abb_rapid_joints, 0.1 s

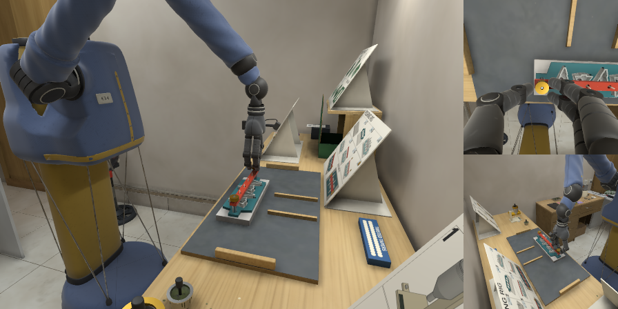R joints 129 6 -144 101 -36 30 -88, 779 -24 103, -1 0 -100, -2 -100 0, 26, tips 0 -25 177, 15 23 178, -15 23 178. Torso joints 600. Base. Camera 994 -902 428, -31 90 -31, 95 32 -2
MoveAbsJ [128.8,6.1,-144.4,101.2,-35.9,29.7,-88.3], vmax, fine, tool0;
g_MoveTo 25.9;
Set_thumb [0.0,-25.0,176.8];
Set_index [15.2,23.3,178.1];
Set_middle [-15.2,23.5,177.7];
Set_torso [599.5];
Set_base [0.0,0.0,0.0];

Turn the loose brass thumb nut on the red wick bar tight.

MoveAbsJ [129.9,4.9,-146.6,101.6,-32.7,30.3,-111.2], vmax, fine, tool0;
g_MoveTo 25.7;
Set_index [15.2,23.4,178.0];
Set_middle [-15.2,23.3,177.7];
